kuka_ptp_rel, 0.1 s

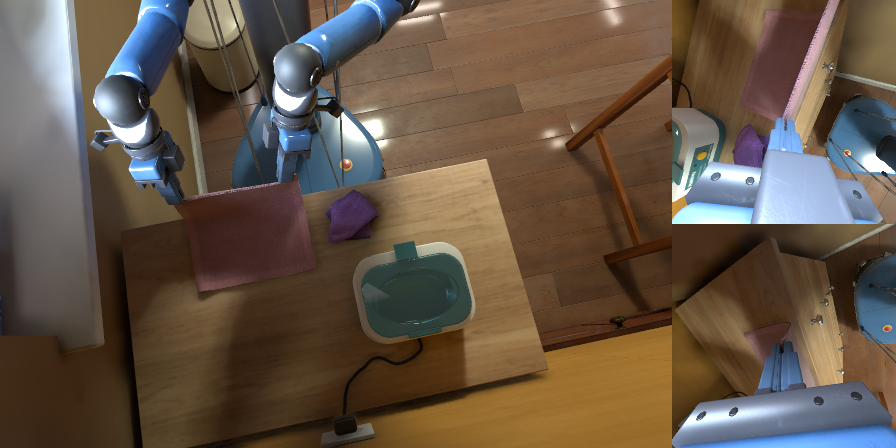R joints 13 -22 140 6 -93 -91, 364 -260 290, 43 0 -91, -89 18 -42, 4. L joints -48 -10 128 -9 -88 -38, 364 -45 291, 45 -27 -85, -89 -17 -42, 2. Torso joints 833. Base. Camera 678 -6 1151, -23 4 -97, 20 98 0

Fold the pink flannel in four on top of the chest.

R: GRIP(5.9)
L: GRIP(0.0)
